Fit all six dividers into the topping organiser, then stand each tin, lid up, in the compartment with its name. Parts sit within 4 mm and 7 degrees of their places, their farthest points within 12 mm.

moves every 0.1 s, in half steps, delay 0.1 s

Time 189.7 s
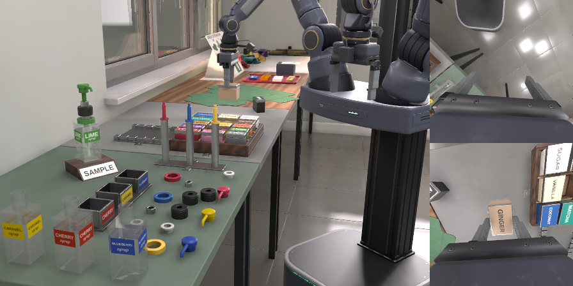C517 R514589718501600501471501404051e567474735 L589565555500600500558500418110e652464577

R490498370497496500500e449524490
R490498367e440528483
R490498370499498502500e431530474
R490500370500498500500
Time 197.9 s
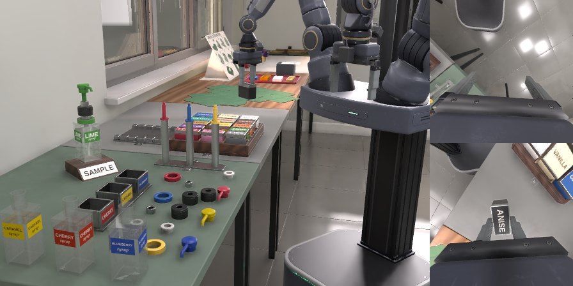C517 R532589725501600500417501445038e577465724 L589565555500600500558500418110e652465577

R459498371497462500500
R458498373497462500500
R458498375500464500500e423542513
R458498375500464500500e412548505
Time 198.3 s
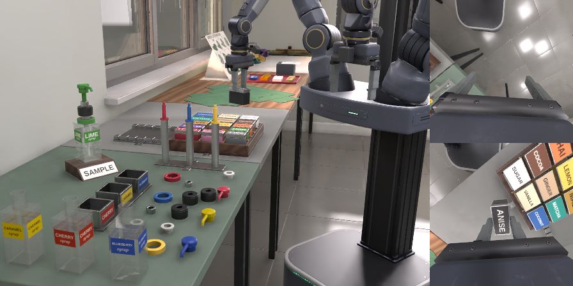C517 R523589698500600500435500424038e567470727 L589565555500600500558500418110e652465577

R456498371499464502500e407552488
R459498374499468502500e410550472
R459498374499470502500
R459498374498470499500
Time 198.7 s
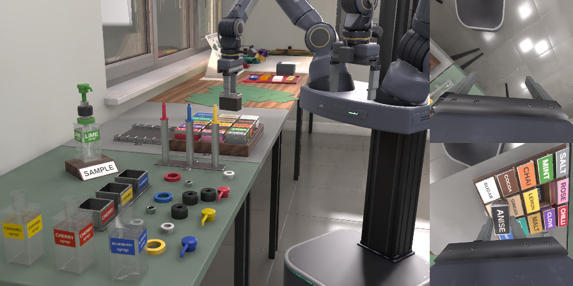C517 R514589672500600500455501411038e548480725 L589565555500600500558500418110e652465577

R458502375498474499500
R462508381499478502500
R470524402499484502500e441556433
R479536430499490502500e452554447
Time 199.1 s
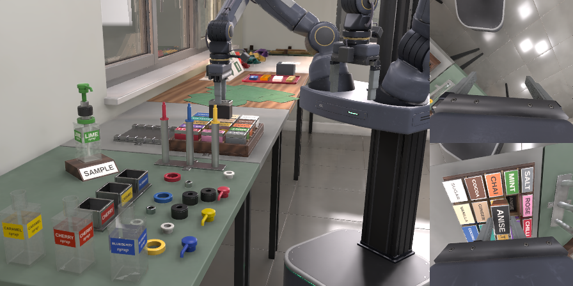C517 R505590647501600500471500404038e532491712 L589565555500600500558500418110e652464577

R487544462
R496540489499498502500
R502526501
R503508502
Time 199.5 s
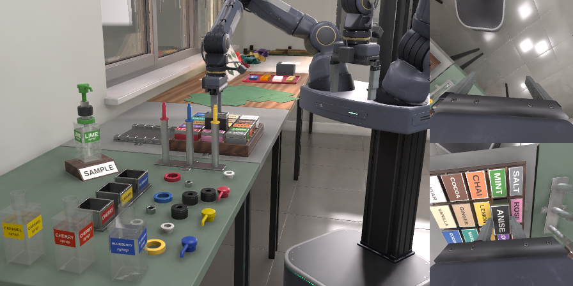C517 R503599640500600500475500403038e524500704 L589565555500600500558500418110e652464578

R502500501
hold
hold
hold
R502504501
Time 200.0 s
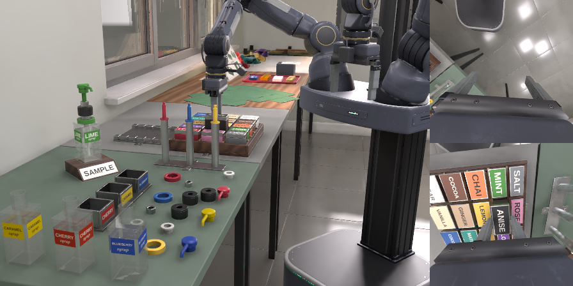C517 R503600640500600500475500403038e524501704 L590565555500600500558500418110e652464577

R500514500
R500528500
R502536501
R502534501
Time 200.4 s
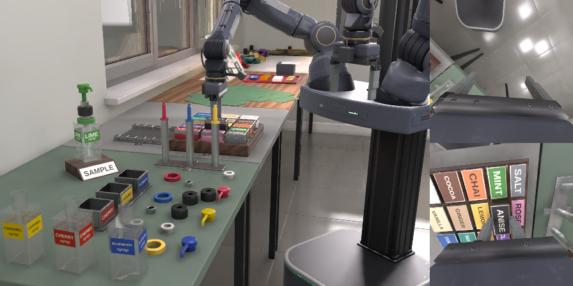C517 R502604640500600500475500403038e523502703 L589565555500600500558500418110e652464577

R503524500500500500513
R502512501
R502504501
hold
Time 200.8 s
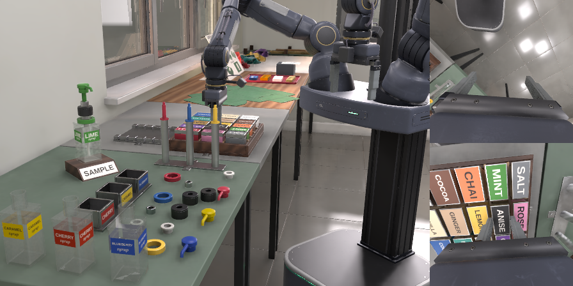C517 R502609640500600500475500403041e521505701 L589565555500600500558500418110e652464577

hold
hold
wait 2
R502474501e505492509
R503446502500500500540e513476516
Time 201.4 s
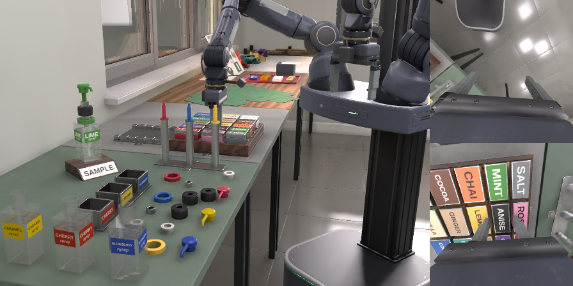C517 R502609640500600500475500403051e521506701 L590565555500600500558500418110e652464577

R513420513500500500540e527454527
R527412527500500500540e541440535
R553420552500500500540e558430553
R576438578500500500540e572424564
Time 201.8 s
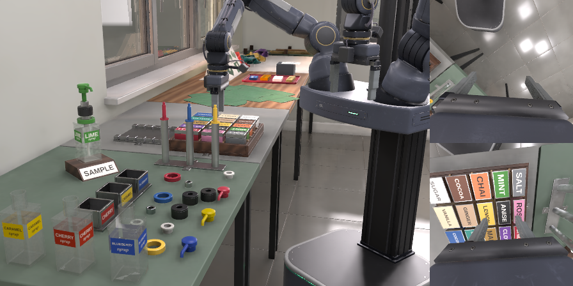C517 R505595642500600500474500403068e527497707 L590565555500600500558500418110e652465578

R589462591500500500527e580428563
R590476589e583434556
R575486572e574450538
R553490552e558464523
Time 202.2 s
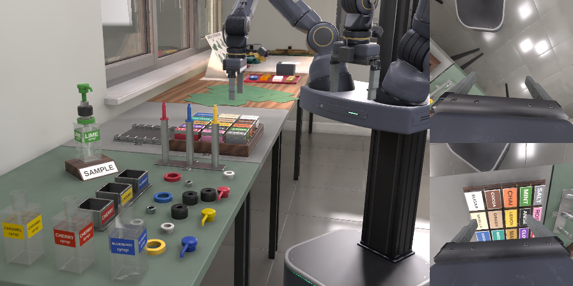C517 R522586659500600500475499403110e543481719 L590565555500600500558500418110e652464577

R530494529
R513498513
hold
R502500501
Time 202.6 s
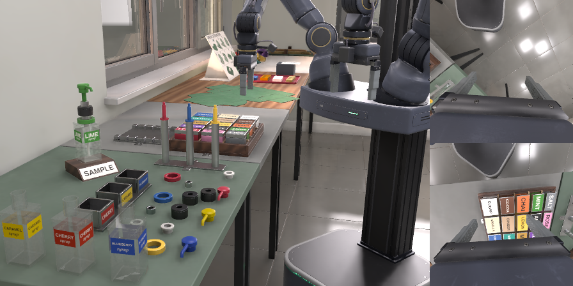C517 R529584666500600499475499403110e552476723 L590565555500600500558500418110e652465577

hold
hold
hold
R502498501
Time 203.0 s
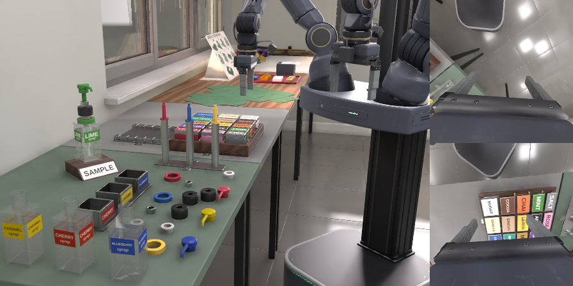C517 R529585666500600500475500403110e552476723 L589565555500600500558500418110e652465577

hold
hold
hold
hold
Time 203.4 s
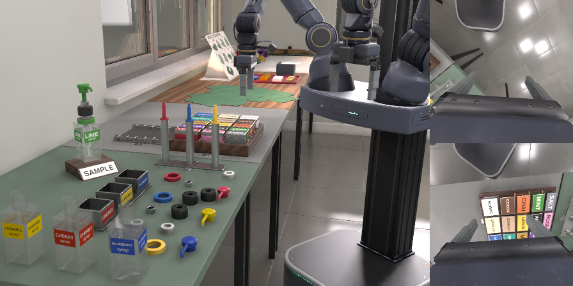C517 R529584666500600500475500403110e552476723 L590565555500600500558500418110e652465577

done
